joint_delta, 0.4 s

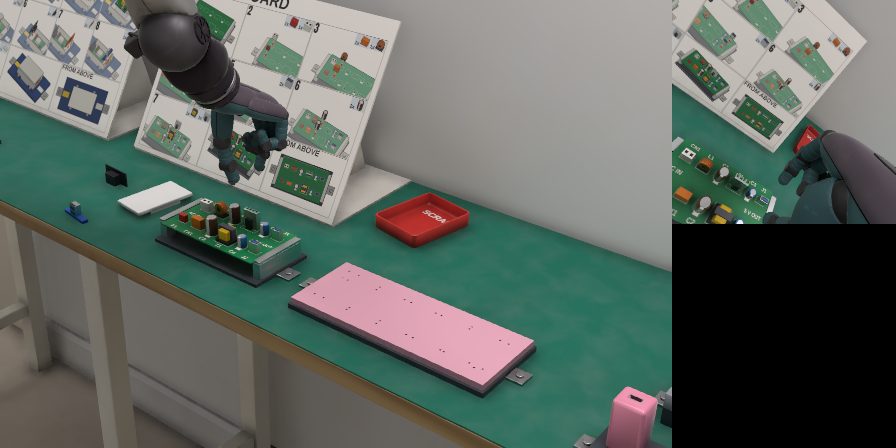R joints -48 50 -16 118 -35 -30 29, 415 291 141, 1 1 -100, 66 75 2, 18, tips 15 24 125, 15 69 125, 6 44 74, -10 40 66, -22 39 60. Torso joints 841. Camera 523 -934 726, 0 88 -48, 100 0 0

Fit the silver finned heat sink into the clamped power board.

R560442496556425485501501t500500500i500500500r500500500l500500500
